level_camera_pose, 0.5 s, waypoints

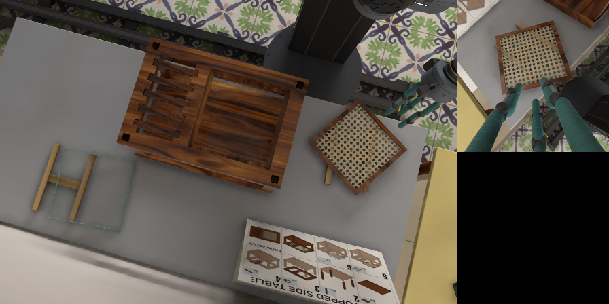R 504 1245 301, -39 86 -33, -89 -25 39, 44. Base. Camera 1350, 0 99 15, 100 0 0
R626811325461586467411475539044 B500500500

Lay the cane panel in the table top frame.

R627813326463587467410476537044
